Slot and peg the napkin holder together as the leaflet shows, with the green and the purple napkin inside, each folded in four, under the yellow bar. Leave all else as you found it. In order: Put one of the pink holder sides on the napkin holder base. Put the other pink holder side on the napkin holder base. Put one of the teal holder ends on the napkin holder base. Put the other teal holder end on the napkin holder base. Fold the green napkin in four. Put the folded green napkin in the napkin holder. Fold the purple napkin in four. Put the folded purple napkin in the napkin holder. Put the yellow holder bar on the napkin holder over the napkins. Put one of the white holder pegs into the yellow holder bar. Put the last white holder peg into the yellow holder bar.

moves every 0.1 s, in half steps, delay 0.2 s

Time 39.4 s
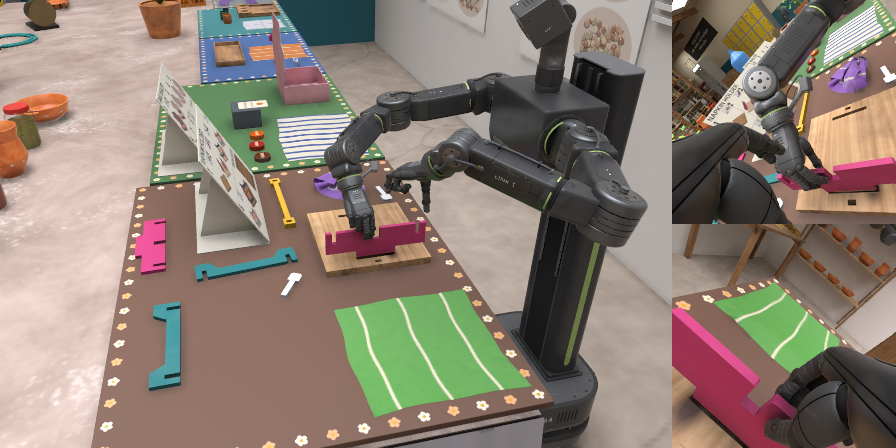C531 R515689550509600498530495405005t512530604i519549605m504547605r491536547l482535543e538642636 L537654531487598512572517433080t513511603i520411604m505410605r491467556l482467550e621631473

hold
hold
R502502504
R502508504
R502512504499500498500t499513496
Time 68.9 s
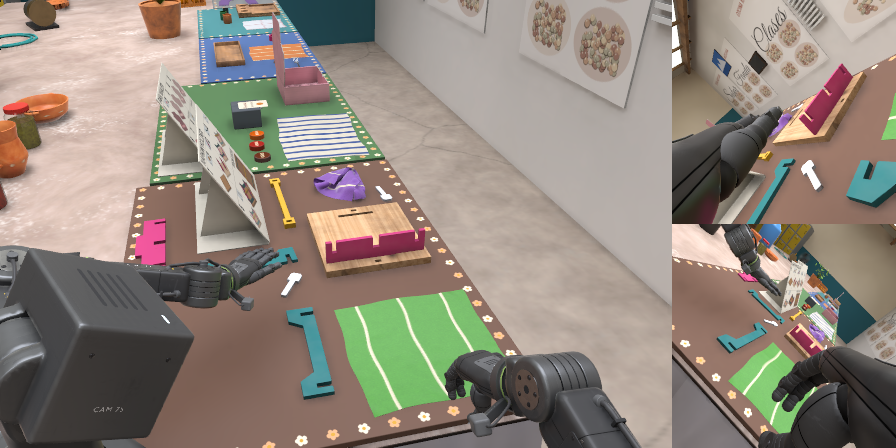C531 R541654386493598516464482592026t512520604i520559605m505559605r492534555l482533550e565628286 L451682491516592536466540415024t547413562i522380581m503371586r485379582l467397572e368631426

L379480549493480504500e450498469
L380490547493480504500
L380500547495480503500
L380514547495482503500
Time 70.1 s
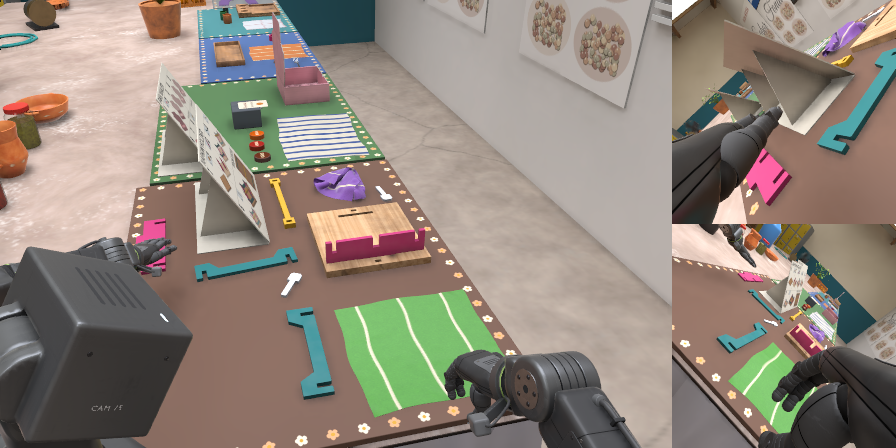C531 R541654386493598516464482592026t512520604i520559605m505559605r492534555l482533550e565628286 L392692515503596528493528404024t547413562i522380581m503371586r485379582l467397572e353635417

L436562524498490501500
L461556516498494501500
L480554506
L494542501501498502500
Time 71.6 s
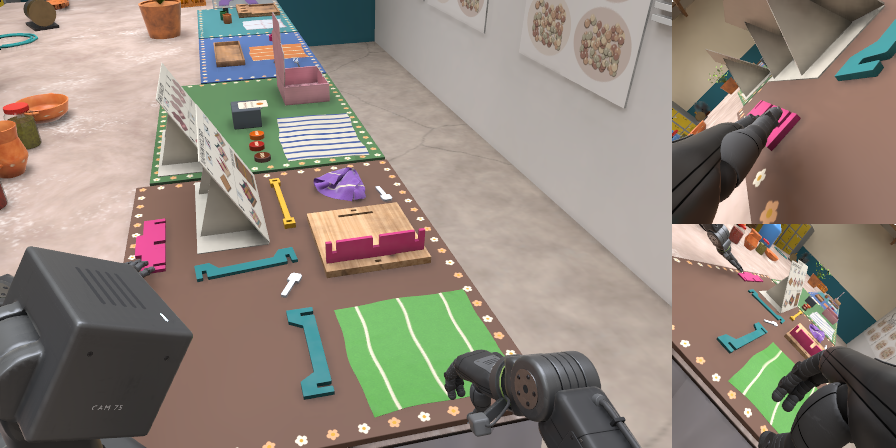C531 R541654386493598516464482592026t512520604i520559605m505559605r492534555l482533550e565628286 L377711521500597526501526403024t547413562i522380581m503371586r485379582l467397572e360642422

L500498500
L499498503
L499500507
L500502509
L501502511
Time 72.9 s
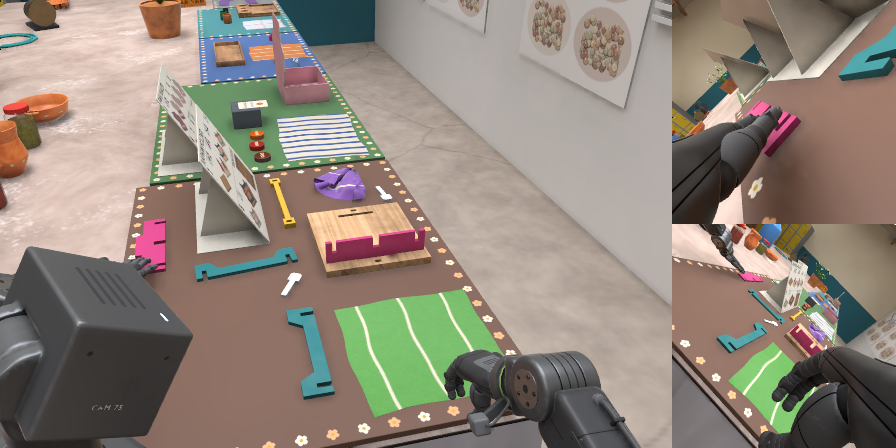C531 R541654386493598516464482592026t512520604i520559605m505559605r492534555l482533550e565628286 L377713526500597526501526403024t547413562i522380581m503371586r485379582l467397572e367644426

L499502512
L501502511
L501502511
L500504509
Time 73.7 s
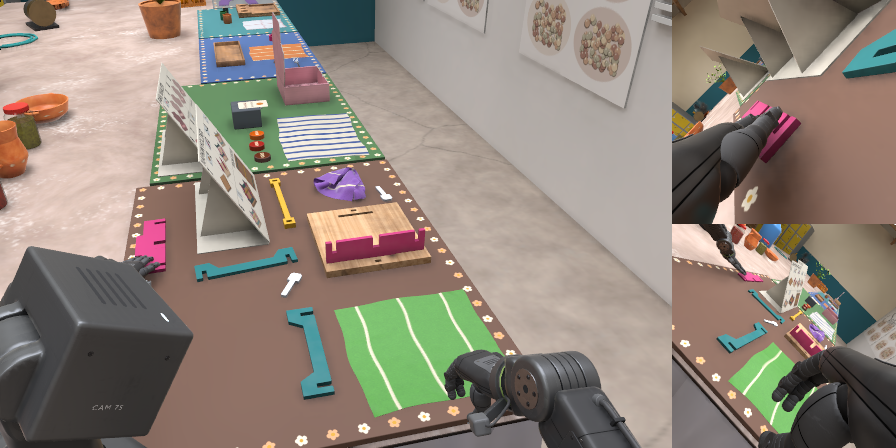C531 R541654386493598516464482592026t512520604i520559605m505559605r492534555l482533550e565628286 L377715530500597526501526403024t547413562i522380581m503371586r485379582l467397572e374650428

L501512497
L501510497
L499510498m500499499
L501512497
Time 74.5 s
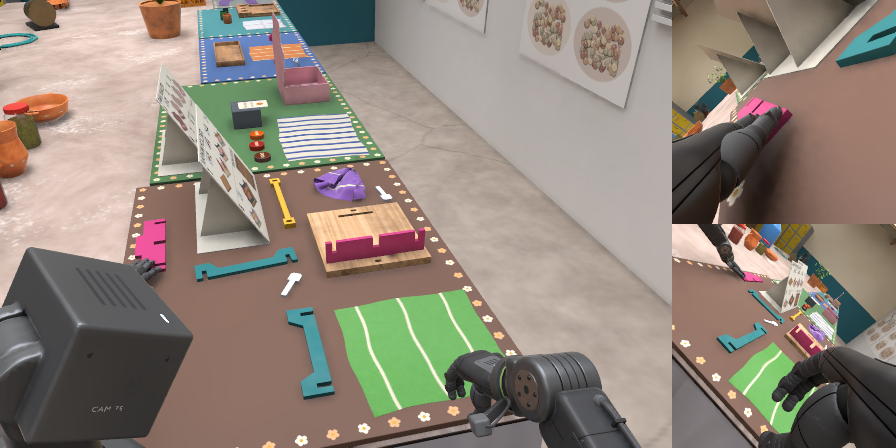C531 R541654386493598517464482592026t512520604i520559605m505559605r492534555l482533550e565628286 L377719531500596527501527404027t547413562i522378579m503368582r485379582l467397572e377655428

L500498496i500501502m500503503
Lm500504504
hold
Li500502502
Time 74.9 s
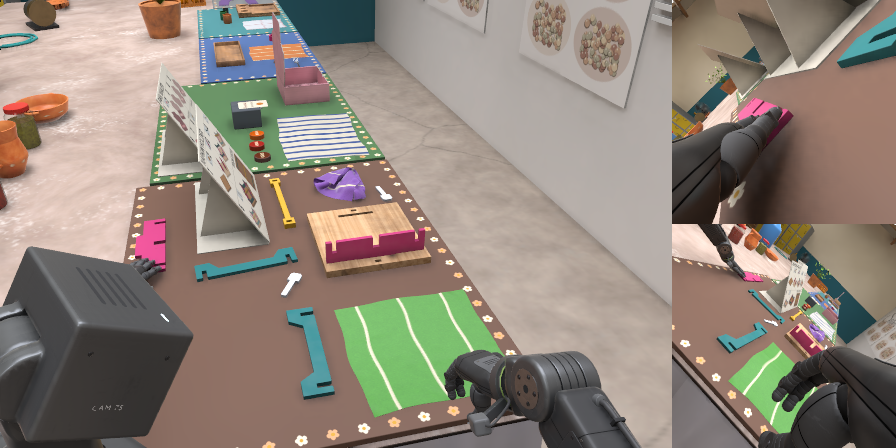C531 R541654386493598516464482592026t512520604i520559605m505559605r492534555l482533550e565628286 L377718531500596527501527404026t547413562i523378580m504369583r485379582l467397572e377654428

L502500495497500499500
L502502495i500501501
Li500502502
L502502495496500500500
L502502495
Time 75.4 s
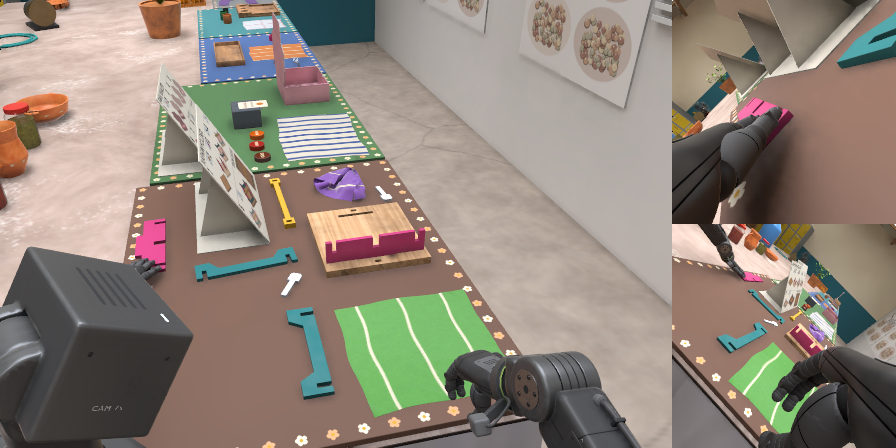C531 R541654386493598516464482592026t512520604i520559605m505559605r492534555l482533550e565628286 L377718531500596527501527404026t547413562i523379580m503370583r485379582l467397572e377654428

L503502492m501503504
L503502489i500503503m501504505
L503502485i500503504
L504502482m501505507
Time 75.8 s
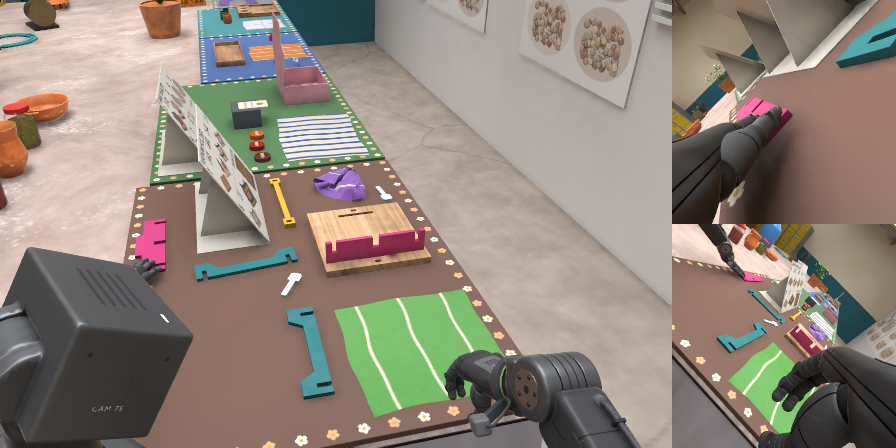C531 R541654386493598516464482592026t512520604i520559605m505559605r492534555l482533550e565628286 L377718531500597526501526403026t547413562i522378580m503369582r485379582l467397572e377654428

L505502479i500503504m501506507
L507502474m501508509
L509504466m501507508
L511506456m501508509e449482479
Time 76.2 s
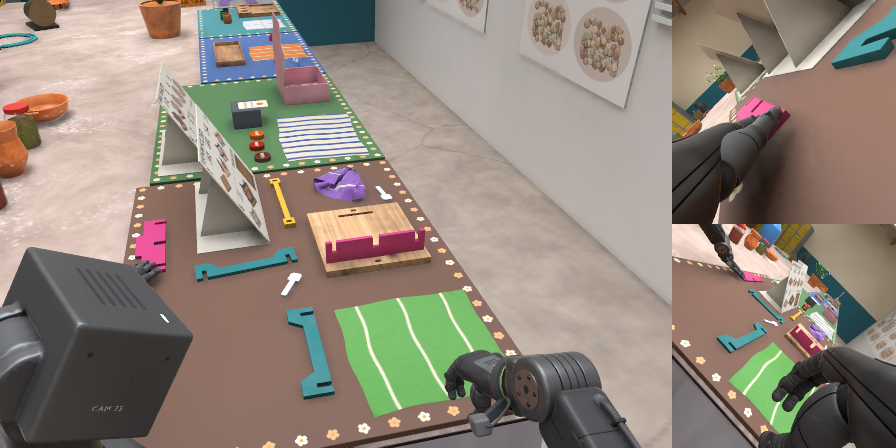C531 R541654386493598516464482592026t512520604i520559605m505559605r492534555l482533550e565628286 L378718529500597526501526403026t547413562i523379581m503369583r485378582l467397572e373649428

L514504450i498502502e441490472
L517504446m501508509
L519502441
L521504437m501508509
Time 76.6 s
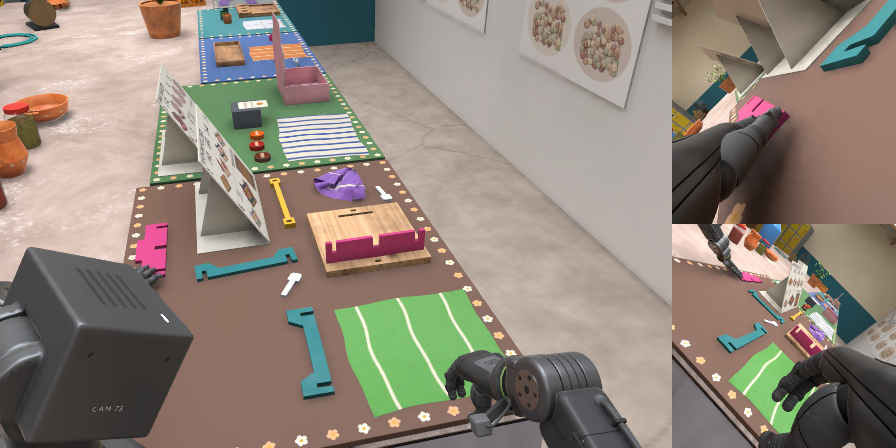C531 R541654386493598517464482592026t512520604i520559605m505559605r492534555l482533550e565628286 L380718522500596526501526404025t547413562i523380582m503369584r485378582l467397572e364646424

L521504437m502508509
L520504438
L520504438
L519504436m502508508
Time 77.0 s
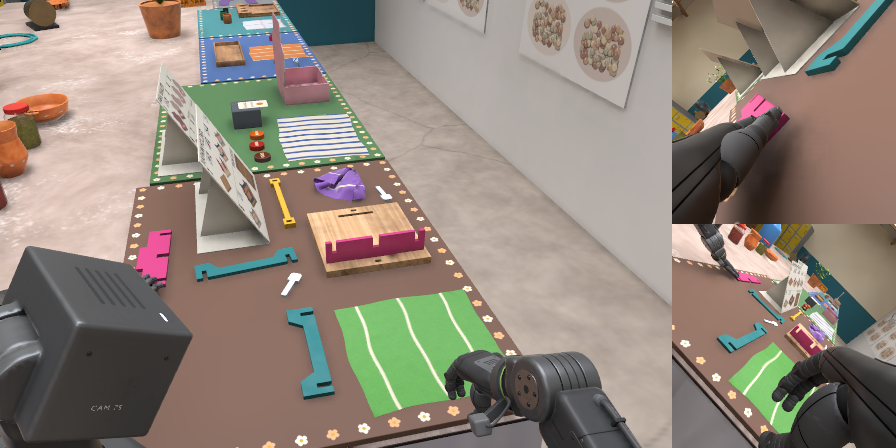C531 R541654386493598516464482592026t512520604i520559605m505559605r492534555l482533550e565628286 L383718512500596527501527404025t547413562i522381582m503370585r485378582l467397572e355645418

L520502438
L520504438i499500500
L520504438m502509508
L520504438
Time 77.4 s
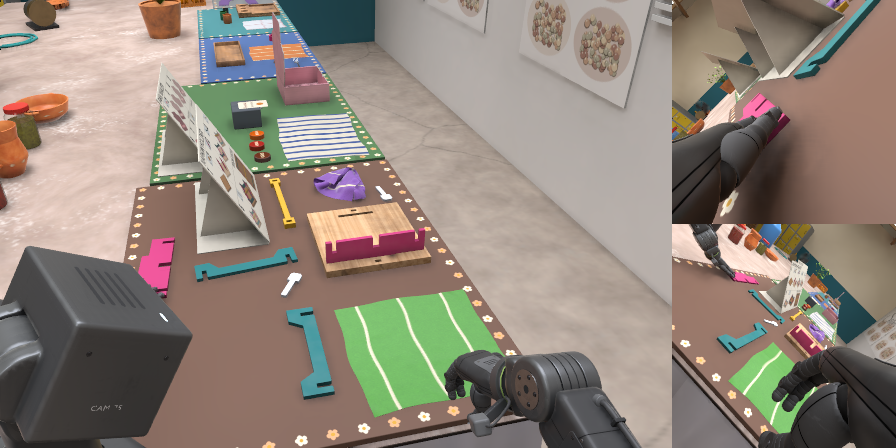C531 R541654386493598516464482592026t512520604i520559605m505559605r492534555l482533550e565628286 L386718502500596527501527404024t547413562i522381583m504371585r485378582l467397572e350643414

L520504438i499499499
L518504439m501510509
L518504439i500499499m501510509
L518504439m501510509
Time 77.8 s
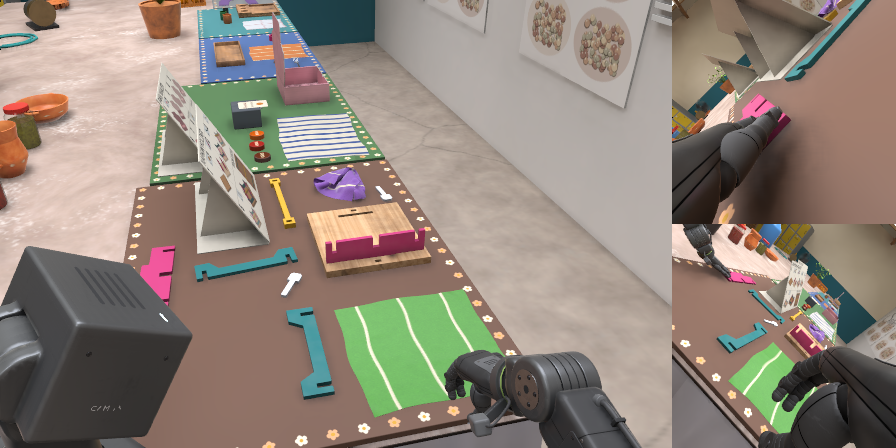C531 R541654386493598516464482592026t512520604i520559605m505559605r492534555l482533550e565628286 L390717491500596527501527404024t547413562i521380582m504372586r485378582l467397572e346642410

L520504438i501500500m501510509
L520504438
L520504438
L517506437m500509509
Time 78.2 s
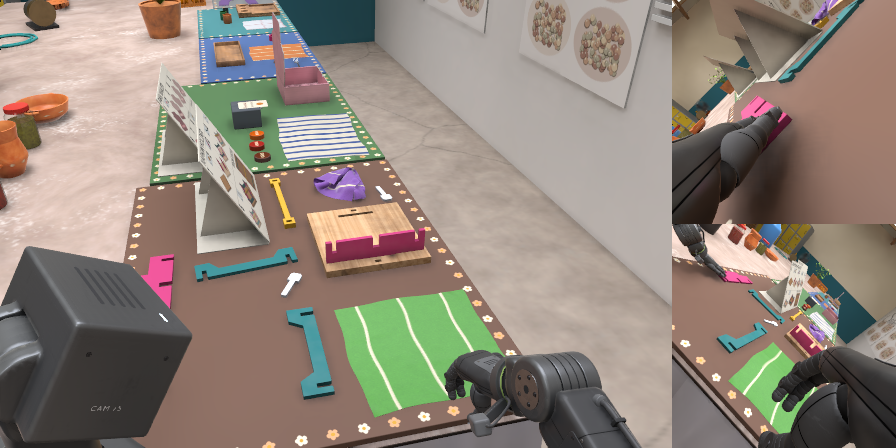C531 R541654386493598516464482592026t512520604i520559605m505559605r492534555l482533550e565628286 L393717482500596527501527404024t547413562i522379581m504373586r485378582l467397572e343642408

L518506439
L520504438
L520504438m500509509
L518504439m501508508
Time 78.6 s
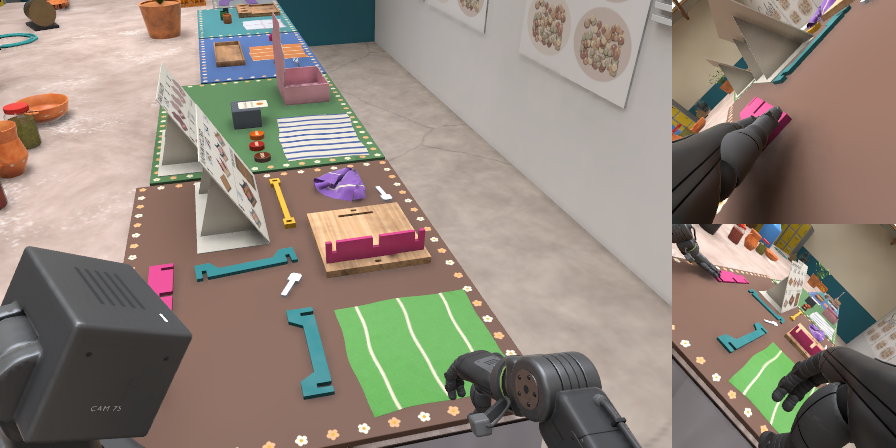C531 R541654386493598516464482592026t512520604i520559605m505559605r492534555l482533550e565628286 L396717471500596527501527404024t547413562i522380582m504372587r485378582l467397572e341641405

L518504439
L517504442m501507508
L518504443
L514488457m501507507
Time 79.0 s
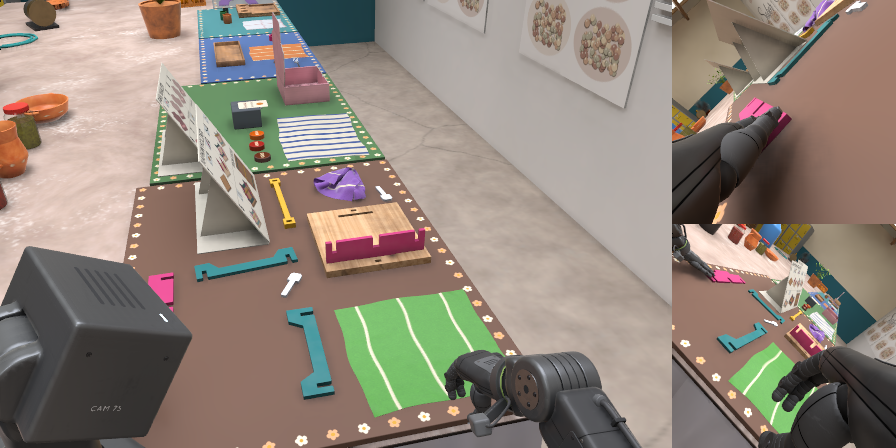C531 R541654386493598516464482592026t512520604i520559605m505559605r492534555l482533550e565628286 L399717462500596527501527404024t547413562i522380582m504372587r485378582l467397572e340640404

L507464474
L502438490
L501416497m500501500e476482463
L499414498m499495495e477486465
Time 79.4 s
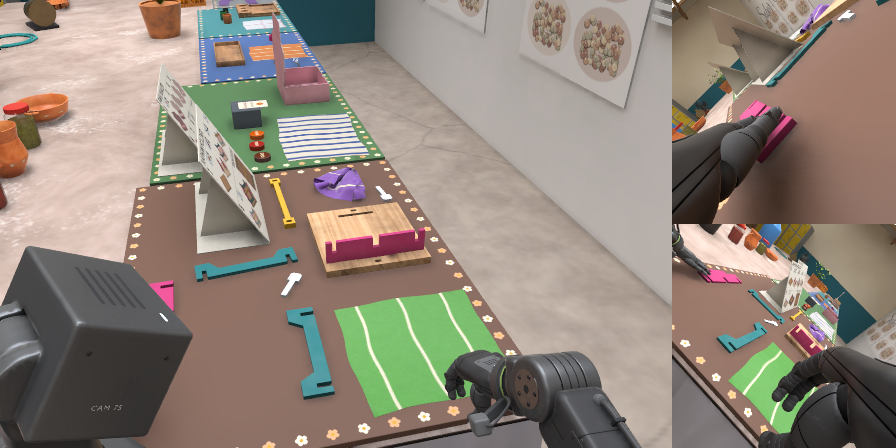C531 R541654386493598516464482592026t512520604i520559605m505559605r492534555l482533550e565628286 L401714456500597525501525403021t547413562i522380582m504377592r485378582l467397572e339640402

L499424498m499493493e482490469
L499446498e488494481
Le495498491
Lm500499499
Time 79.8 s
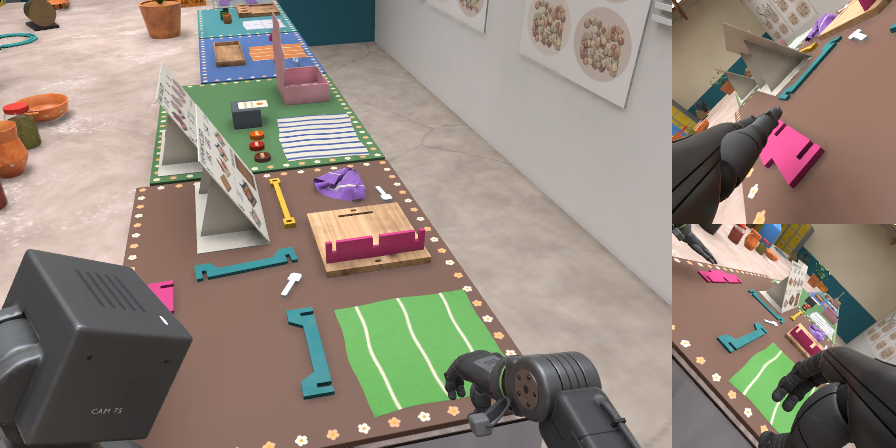C531 R541654386493598516464482592026t512520604i520559605m505559605r492534555l482533550e565628286 L401699456500597525501525403024t547413562i522380582m504372587r485378582l467397572e335637395

L499498498
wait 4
L498500501
hold
hold
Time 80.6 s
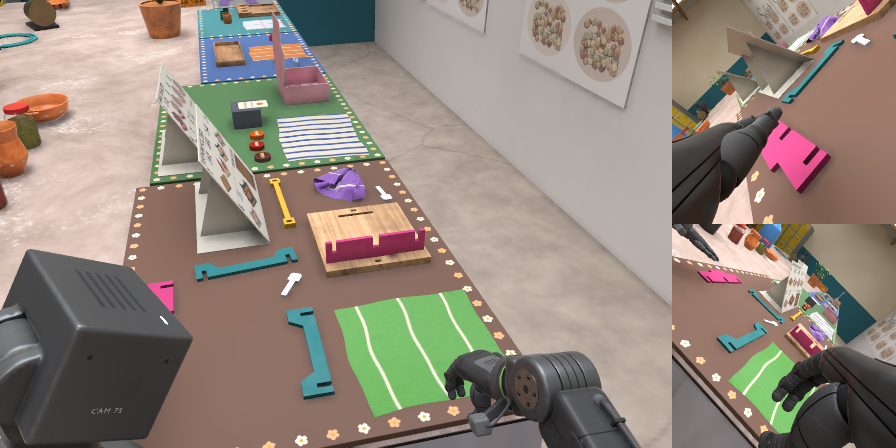C531 R541654386493598516464482592026t512520604i520559605m505559605r492534555l482533550e565628286 L401698456500597525501525403025t547413562i522380582m504371586r485378582l467397572e334637395

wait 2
Lt510508504i500504505m500503502r500502502
Lt519530519i499511511m501511510r501521515l501508507
Lt510555533i498524519m501524516r503564514l506540516
Lt480574538i498524517m501531515r506582484l513565498
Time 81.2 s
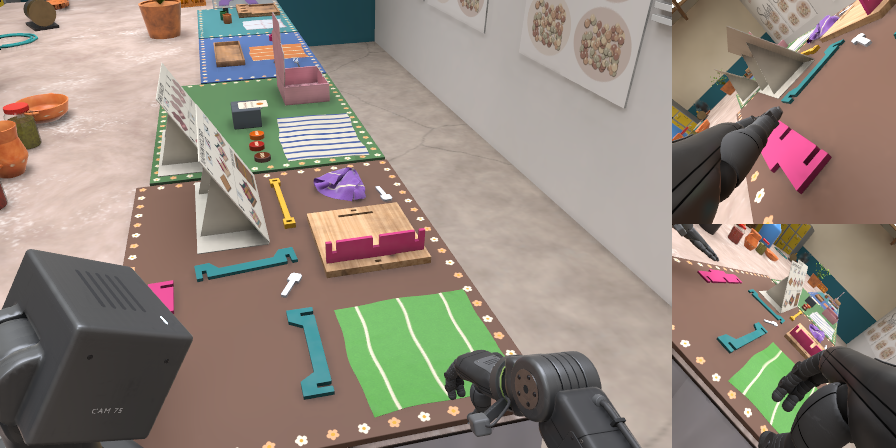C531 R541654386493598516464482592026t512520604i520559605m505559605r492534555l482533550e565628286 L401698456500597525501525403025t549414563i522380582m504372587r485379582l467397572e334637395

Lt454570525m501525510r505562459l514559472
Lt455547509i499511505m501516503r503526462l516528464
Lt474524499i500505502r501504483
Lt491510497m500503500l500501494
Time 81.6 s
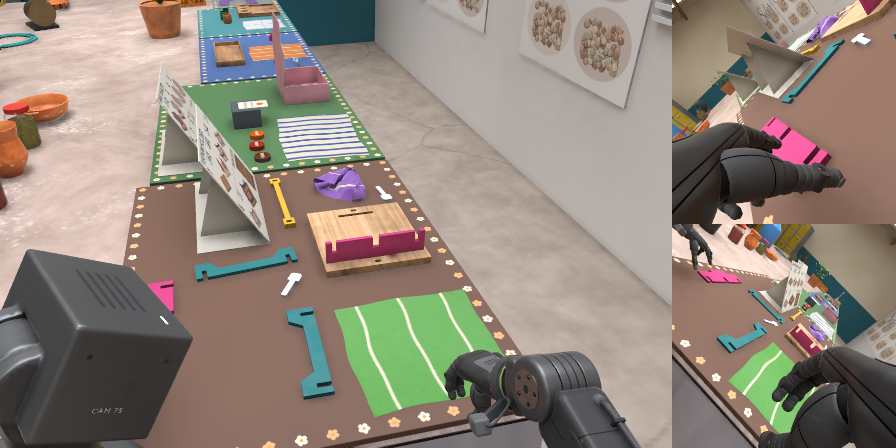C531 R541654386493598516464482592026t512520604i520559605m505559605r492534555l482533550e565628286 L401698456500597525501525403069t542486604i520406602m505403604r491463575l476463573e334637395

L500500500500502500500t495504499r500500497l501500498
L499498507498510501500l501500499
L497496515496520502500t497501500
L495496525496530505500
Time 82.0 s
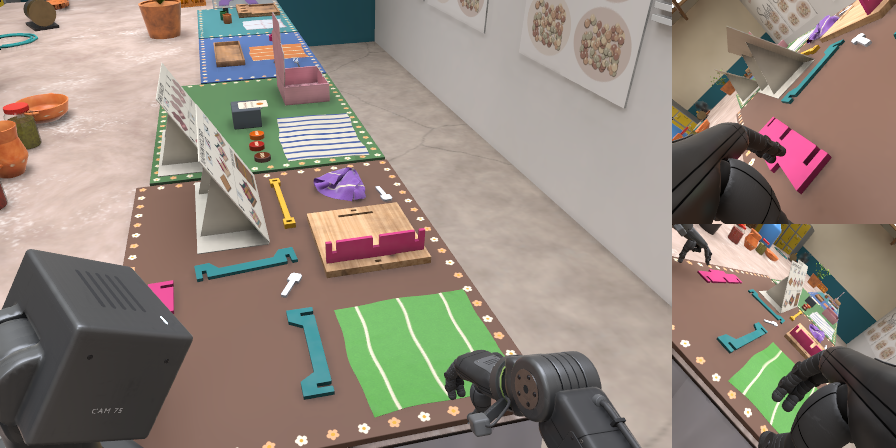C531 R541654386493598516464482592026t512520604i520559605m505559605r492534555l482533550e565628286 L401698456500597525501525403080t516510603i520412605m505410605r492467558l482468551e334637395

L494494532494538505500
L493494535494542505500
L493492538493544504500
L493492538493544504500
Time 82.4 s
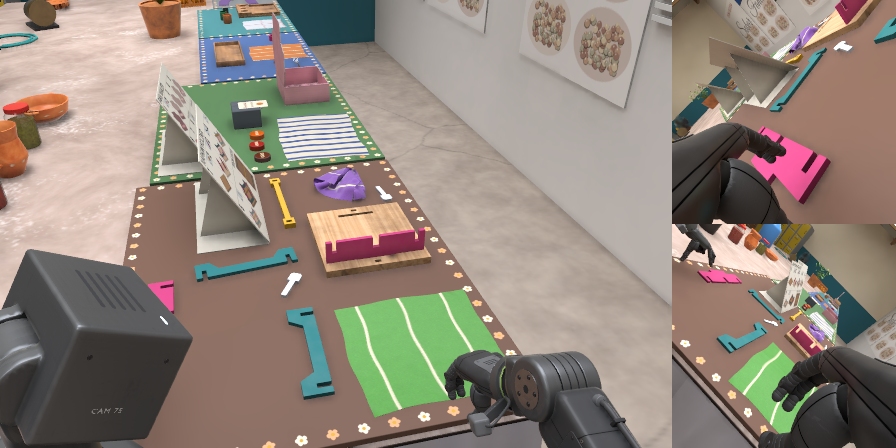C531 R541654386493598516464482592026t512520604i520559605m505559605r492534555l482533550e565628286 L401698461501598521482521404080t513511603i520412605m505410605r491467556l482467550e333635393

L493492538493544504500
L493492538493544504500
L493492539496542505500
L493492539496542505500
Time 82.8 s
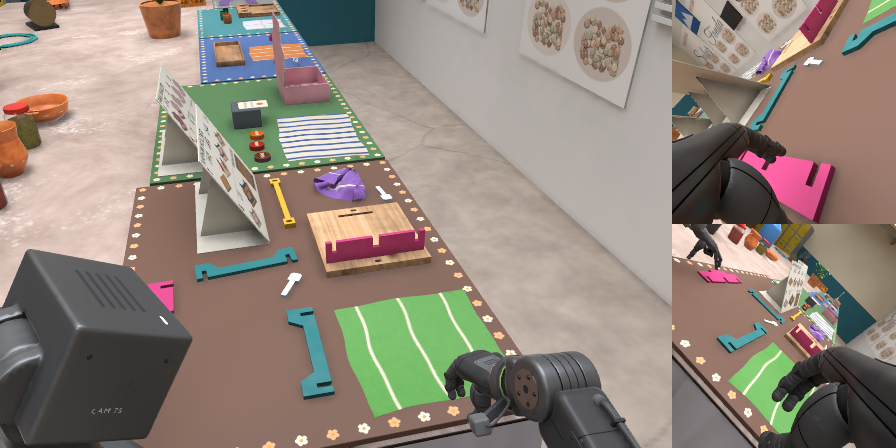C531 R541654386493598516464482592026t512520604i520559605m505559605r492534555l482533550e565628286 L400697466503599516459516410080t513511603i520412605m505410605r491467556l482467550e333634393

L495492539494544505500
L495492539493544504500
L497492538493544504500
L495492539493544504500
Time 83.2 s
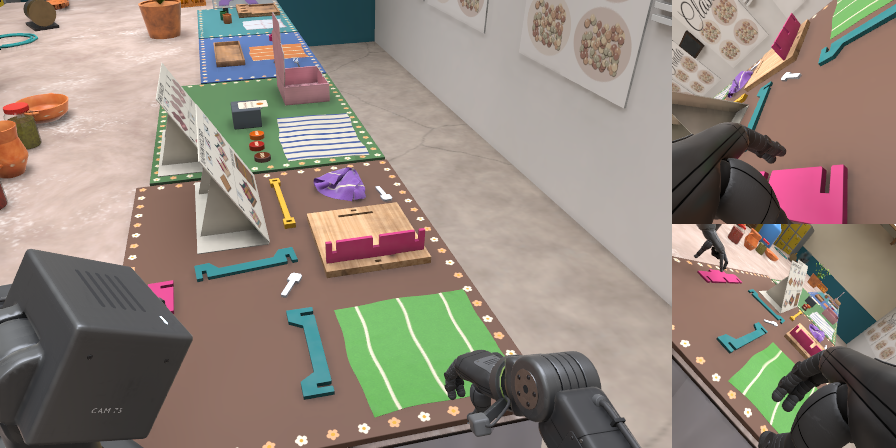C531 R541654386493598516464482592026t512520604i520559605m505559605r492534555l482533550e565628286 L399696474504599510435510425080t513511603i520412605m505410605r491467556l482467550e336635398

L494492537494544505500
L496492536494544505500
L496494536496544505500
L496496536496544505500e549514556
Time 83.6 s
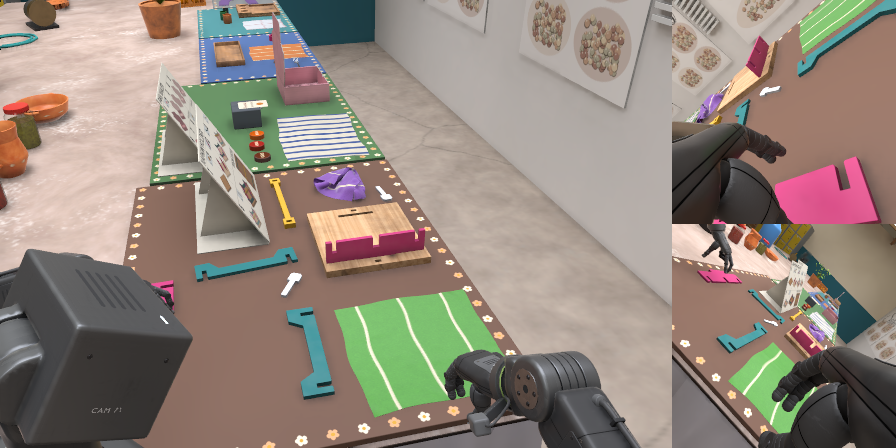C531 R541654386493598516464482592026t512520604i520559605m505559605r492534555l482533550e565628286 L398695481503600504417505444080t513511603i520412605m505410605r491467556l482467550e342638406

L497504533496542505500e553514554
L498518526496534505500e550510548
L499534519496524502500e543516534
L500542509
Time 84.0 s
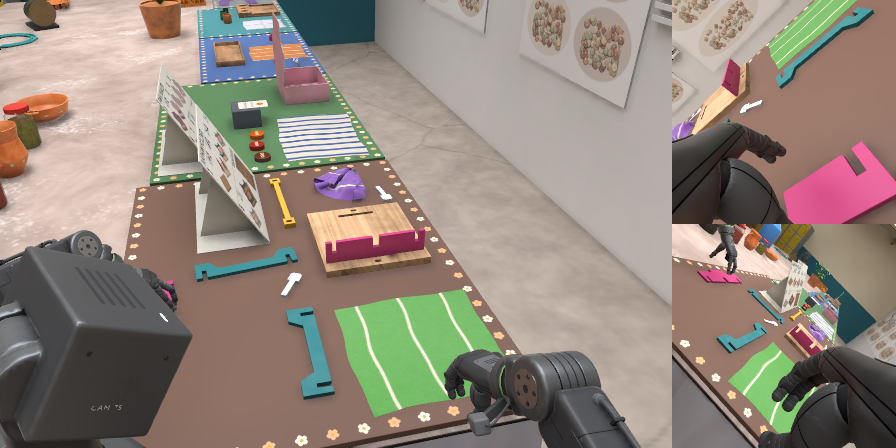C531 R541654386493598517464482592026t512520604i520559605m505559605r492534555l482533550e565628286 L397695488501600500405501468080t513511603i520412605m505410605r491467556l482467550e350641414

L499546503
L499532498501500502500
hold
hold
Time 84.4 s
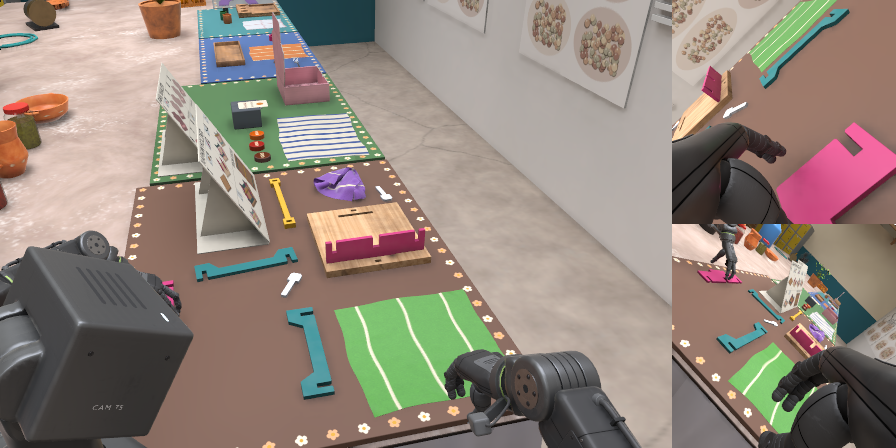C531 R541654386493598516464482592026t512520604i520559605m505559605r492534555l482533550e565628286 L397703490501600499403501475080t513511603i520412605m505410605r491467556l482467550e354643417

hold
hold
L499500498
L501506497
L501510497
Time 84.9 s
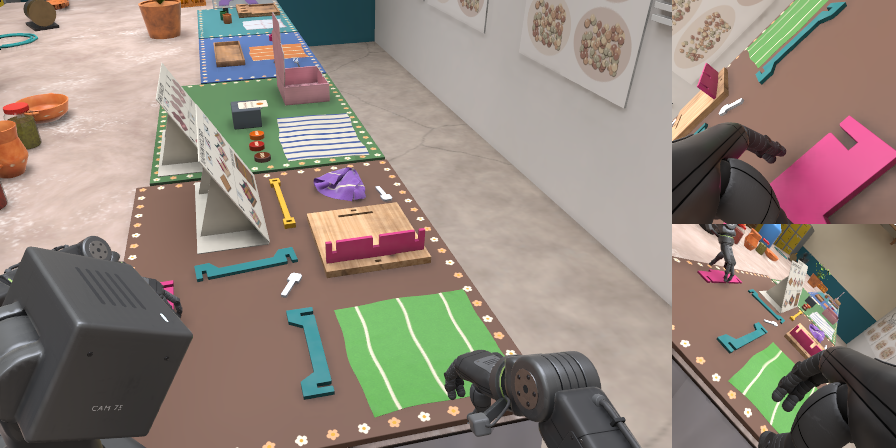C531 R541654386493598516464482592026t512520604i520559605m505559605r492534555l482533550e565628286 L397704489500600499403500475080t513511603i520412605m505410605r491467556l482467550e354644417

L501512497
L501512497
L501512497
L501512497
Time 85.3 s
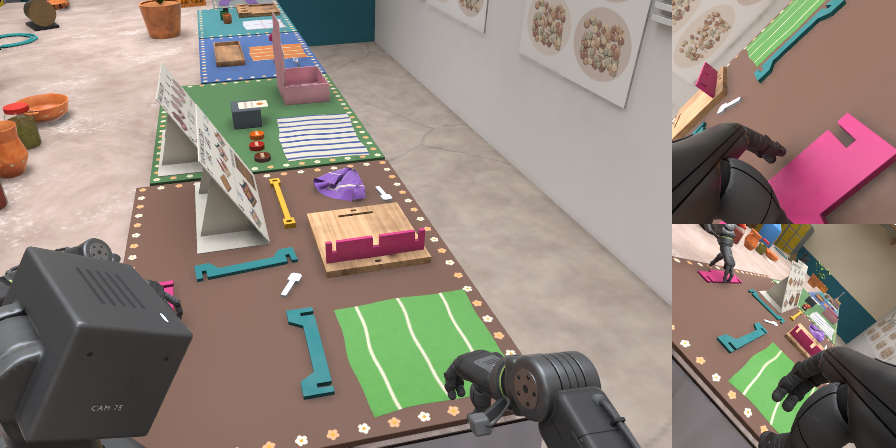C531 R541654386493598516464482592026t512520604i520559605m505559605r492534555l482533550e565628286 L397705489500600499403500475080t513511603i520412605m505410605r491467556l482467550e354644418

L499512498
L499512498
L501512497
L501506497
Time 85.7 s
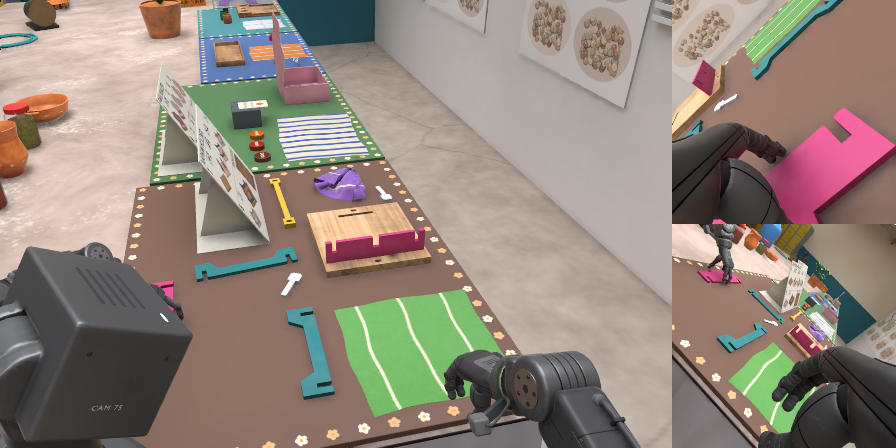C531 R541654386493598516464482592026t512520604i520559605m505559605r492534555l482533550e565628286 L397708489500600499403500475080t513511603i520412605m505410605r491467556l482467550e355645418

L499498498
hold
hold
hold
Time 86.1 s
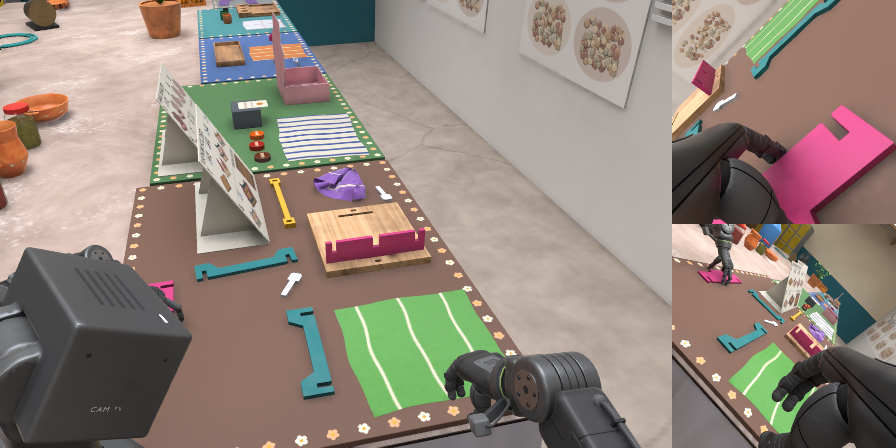C531 R541654386493598517464482592026t512520604i520559605m505559605r492534555l482533550e565628286 L397709489501600499403501475080t513511603i520412605m505410605r491467556l482467550e355645418

L501498497
Lm500501501
Lt500496501i500503500m500504500
Lt500495501i500505500m500505500
Li500504500m500505500
Li500496499m500506500
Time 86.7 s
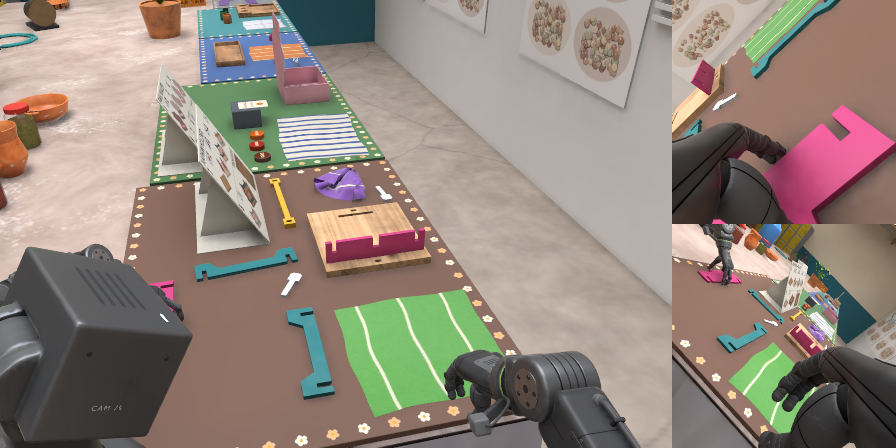C531 R541654386493598516464482592026t512520604i520559605m505559605r492534555l482533550e565628286 L397709489500600499403500475080t513509604i520415606m505412605r491467556l482467550e355645418

hold
Lm500505500
Lm500506500
Lt500496501m500501501
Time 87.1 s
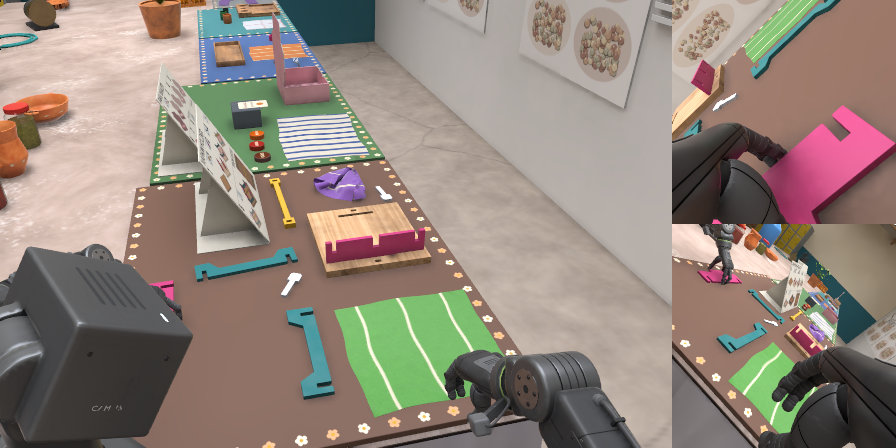C531 R541654386493598516464482592026t512520604i520559605m505559605r492534555l482533550e565628286 L397709489500600499403500475078t513507604i520415606m505417605r491467556l482467550e355645418

Lt500484502i500506501m500506500r500499498l500500499
Lt500473502i500512503m500511500r500500497l500500498
Lt501467500i499514503m500516499
Lt500469500m500518499r500500498l501500498
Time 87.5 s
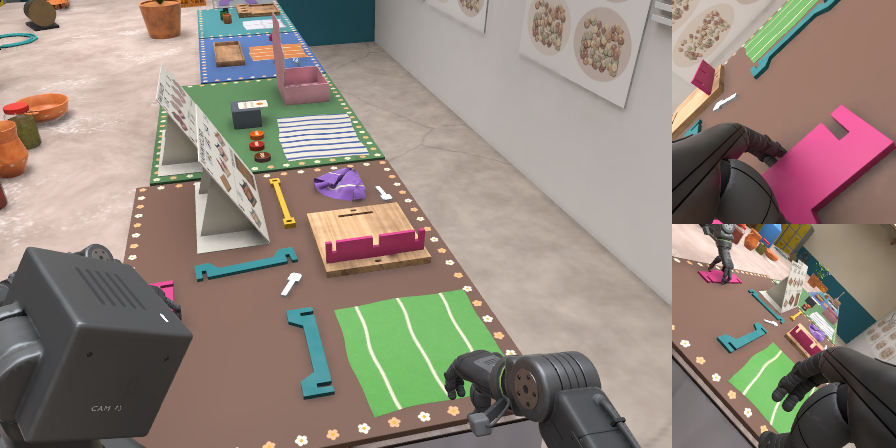C531 R541654386493598516464482592026t512520604i520559605m505559605r492534555l482533550e565628286 L397709489500600499403500475074t513504605i520416606m505417605r491466555l482467550e355645418

Li499513502r500500498l501499498
Lr500500498
Lt501469499r500500498l500500498
hold
Rt500498500i500502500m500502500 L499494498r500500498l500500498
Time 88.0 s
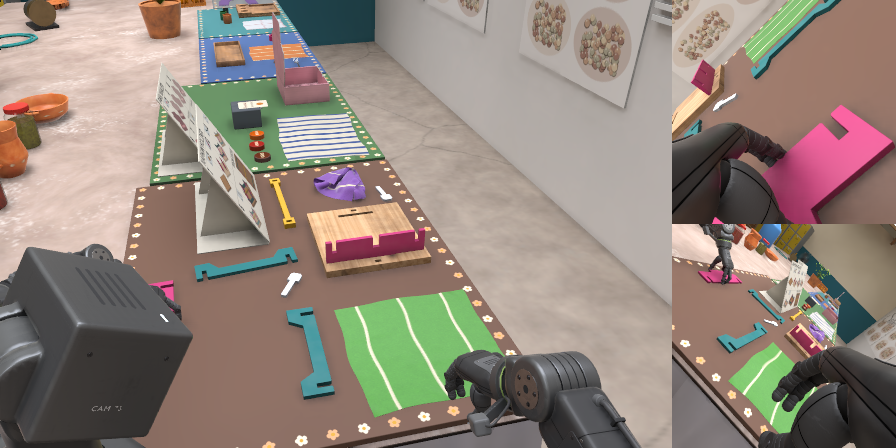C531 R541654386493598516464482592026t512520604i520559605m505559605r492534555l482533550e565628286 L397709489500600499403500475072t513503605i519417606m505418605r492467551l482467546e355645418

L501474497
L506448495500502500500t500469499r500500498l500499498
L519430481500506496500
L536422465498510492500
L558422447497514486500t500470499r500499499l500499499
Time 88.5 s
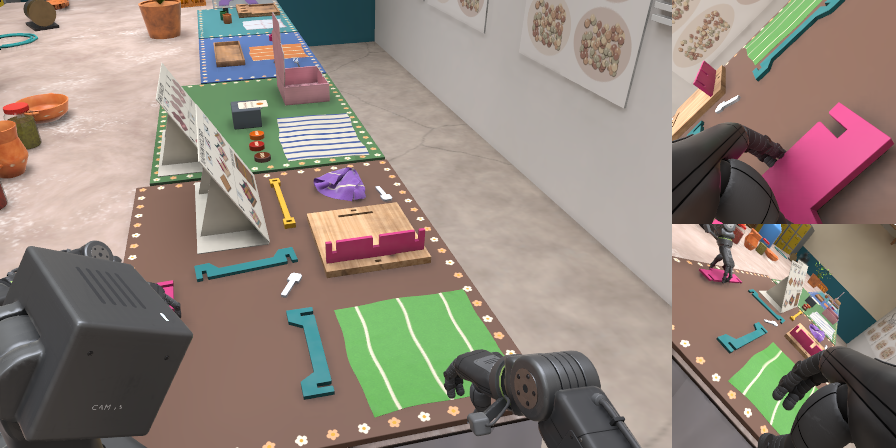C531 R541654386493598516464482592030t512518604i520561605m505560605r492534555l482533550e565628286 L397705489500600499403500475072t513503605i519417606m505418605r492467550l482467545e354644417

L572424435497516481500
L580426429496518479500
L583428425496520479500
L584430423496520479500r500499499
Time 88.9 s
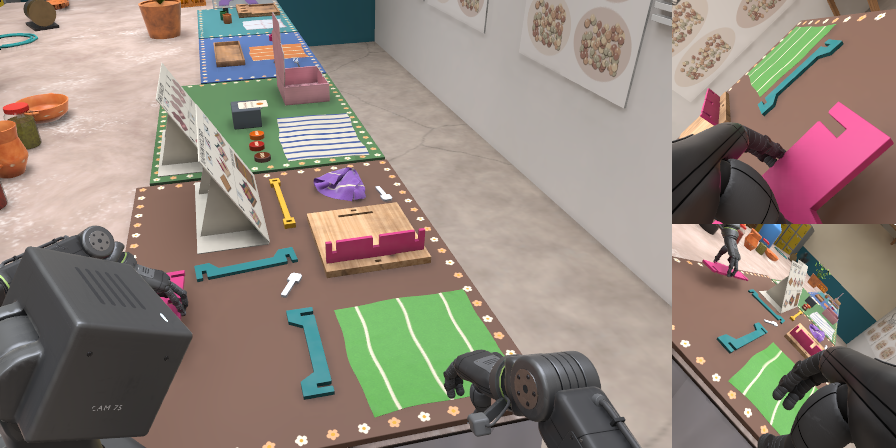C531 R541654386493598516464482592030t512518604i520561605m505561605r492534555l482533550e565628286 L408691480508600497402508483072t513503605i519417606m505418605r492466548l482465543e349640413

L586434422495520478500
L589440420495522478500
R499496498503498501500 L591444419495522478500
R496488505506494503500 L593450418495522478500
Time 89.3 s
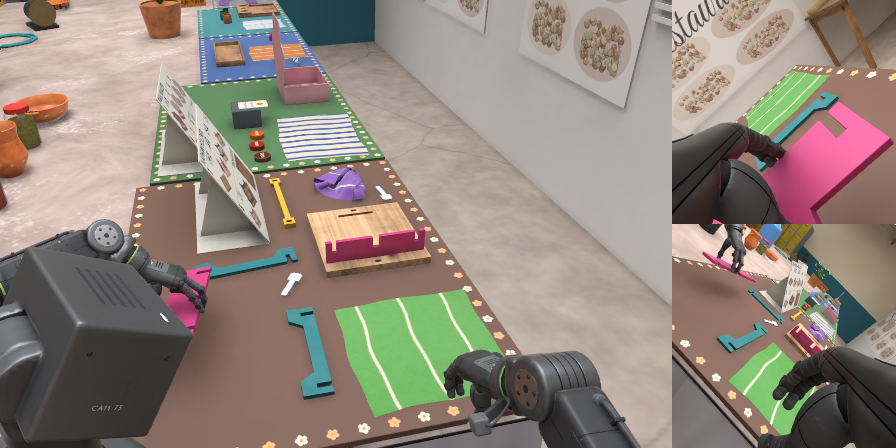C531 R541654386493598516464482592030t512518604i520561605m505561605r492534555l482533550e565628286 L423679467520598494402519495072t513503605i519417606m505418605r492465547l482465543e347639412

R490478512512486510500 L594454417494522476500
R484468517516478514500 L595460414494524476500e519500519
R481460524521474518500 L595464414494524476500e524498524
R480454526524470519500 L598466415496522475500e532504526
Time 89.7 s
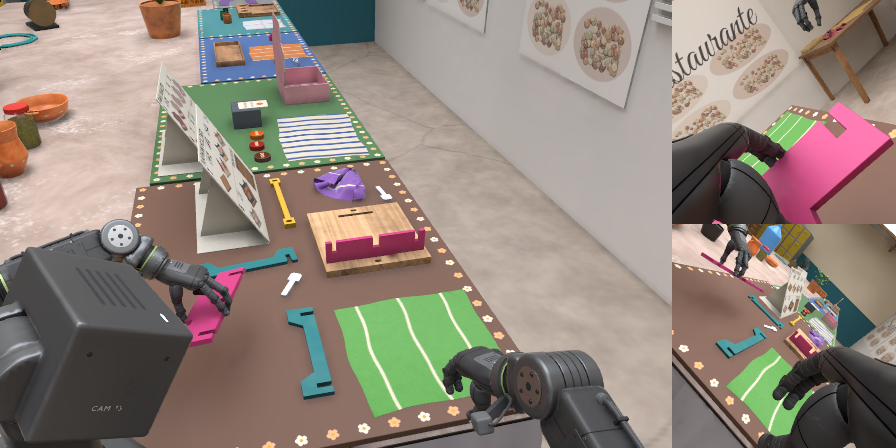C531 R540652387491598519461479590030t512518604i520561605m505561605r492534555l482533550e565628286 L437671455529595489405530505072t513503605i519417606m505418605r492465547l482465543e349639413

R478452527526470520500 L598468415496522475500e535512529
R481452528526470520500 L598468415496522475500e542514532
R479452529527470522500 L595468414494524476500e553514538
R479454529527470522500 L597468414494524476500e559514539
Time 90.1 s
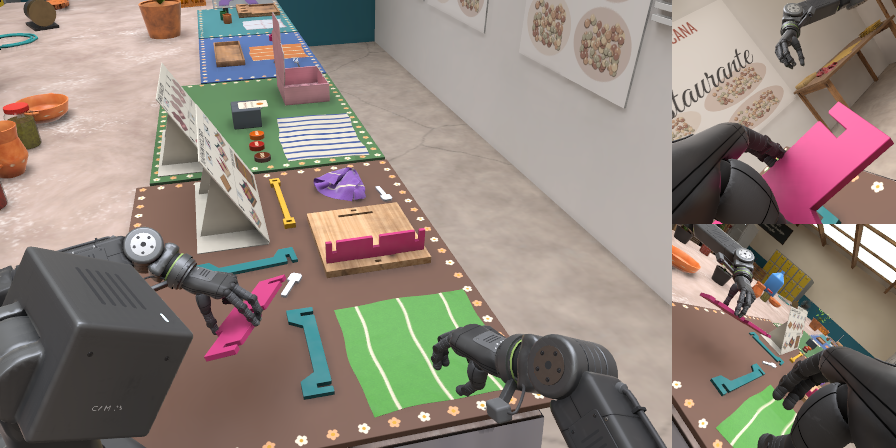C531 R536644393474592530449460576030t512518604i520561605m505561605r492534555l482533550e566629292 L457665438541589481412544519072t513503605i519417606m505418605r492465547l482465543e355640419

R476454528526470520500 L597468414494522476500
R477454530526470520500 L598468415496522475500
R474460532524470521500e500532565 L596466416496522475500
R463482537521472518500 L596468416496522475500
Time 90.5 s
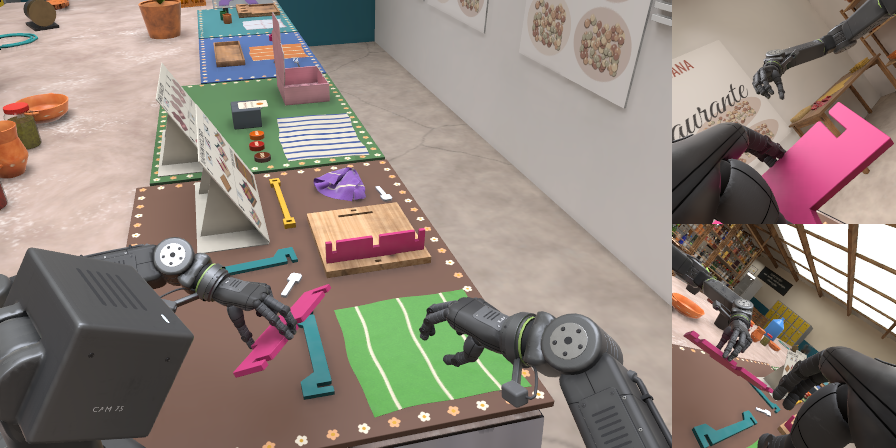C531 R532636398459583537443445561030t512518604i520561605m505561605r492534555l482533550e566632298 L472660425548583473421555528072t513503605i519417606m505418605r492465547l482465543e363642424

R451506541519476515500e490562577 L591470419494520476500
R448526538512486510500e489566562 L577476431496518479500e584536522
R457534529e488558542 L558480447496514484500e566532515
R472524515e493534522 L534488469e544524506
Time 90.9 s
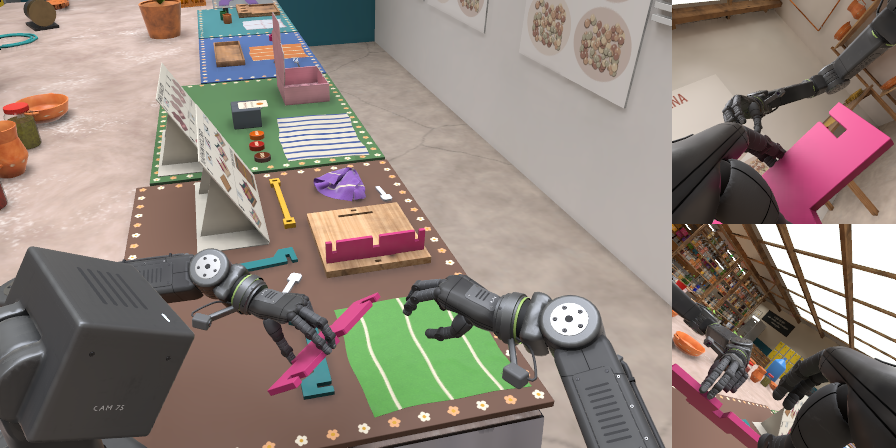C531 R526632404444573539440432542030t512518604i520561605m505561605r492534555l482533550e566638309 L488654411555575464434566536072t513503605i519417606m505418605r492465547l482465543e377646430

L514492484
hold
hold
hold
